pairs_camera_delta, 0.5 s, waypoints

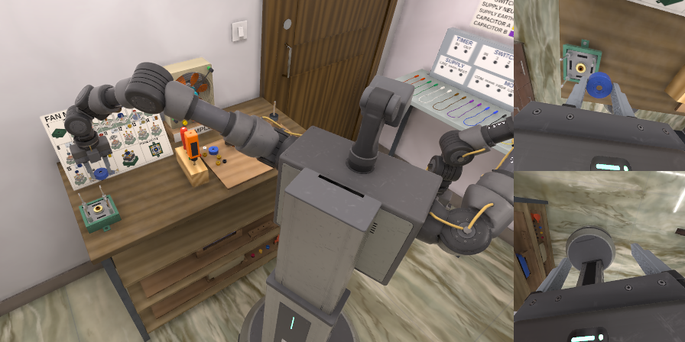R 560 145 1118, -3 74 68, 81 41 -42, 110. L -533 2 1105, -2 73 68, 84 -35 41, 43. Base. Camera 1762, 2 -74 -67

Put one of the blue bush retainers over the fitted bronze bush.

R: position x=+0 y=+0 z=+0 rotation rx=+0.0 ry=+0.0 rz=+0.0 | L: position x=-33 y=+95 z=+24 rotation rx=-0.5 ry=-0.1 rz=+0.5 grip=-11 | base forward=+0 left=+0 turn_left=-0.1
